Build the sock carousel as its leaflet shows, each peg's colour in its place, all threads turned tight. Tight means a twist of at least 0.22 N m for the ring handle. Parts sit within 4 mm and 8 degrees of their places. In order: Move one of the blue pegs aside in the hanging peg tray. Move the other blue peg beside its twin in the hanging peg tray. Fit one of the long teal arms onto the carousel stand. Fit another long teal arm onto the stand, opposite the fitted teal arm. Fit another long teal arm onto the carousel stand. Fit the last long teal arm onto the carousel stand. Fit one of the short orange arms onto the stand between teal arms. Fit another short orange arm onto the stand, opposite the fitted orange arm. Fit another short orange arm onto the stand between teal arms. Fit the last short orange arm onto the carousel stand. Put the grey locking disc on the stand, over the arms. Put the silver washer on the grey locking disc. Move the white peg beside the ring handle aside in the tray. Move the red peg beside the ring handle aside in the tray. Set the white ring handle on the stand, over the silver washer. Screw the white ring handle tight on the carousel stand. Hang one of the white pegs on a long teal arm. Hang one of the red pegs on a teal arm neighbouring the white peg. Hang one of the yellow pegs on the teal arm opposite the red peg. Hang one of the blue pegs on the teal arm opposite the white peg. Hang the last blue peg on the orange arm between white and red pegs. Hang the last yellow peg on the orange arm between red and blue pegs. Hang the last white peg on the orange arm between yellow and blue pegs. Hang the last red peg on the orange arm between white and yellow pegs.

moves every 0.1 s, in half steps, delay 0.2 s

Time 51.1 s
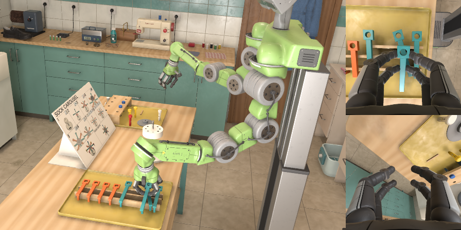C525 R503693765481596520426499433034t518475646i518524646m482525646r482476647e566644696 L490716537505594534599500485019t518517646i518482646m482487645r482511645e559665541

L502474498
L502494498
L500500498502500500500
hold
hold
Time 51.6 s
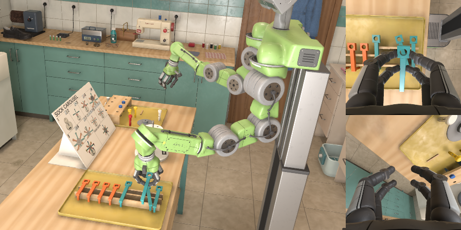C525 R503693765481596520426498433034t518475646i518524646m482525646r482476647e566644696 L490707537506594534599500484019t518517646i518482646m482487645r482511645e558660541

R502492498e498496500 L504494498e498492500
R502480498e498482500 L504480498e498478500
R502464498e498468502 L502464498e498464500
R504452498e498458502 L502454498e496456500
R504450498e498454502 L502452498e496456500
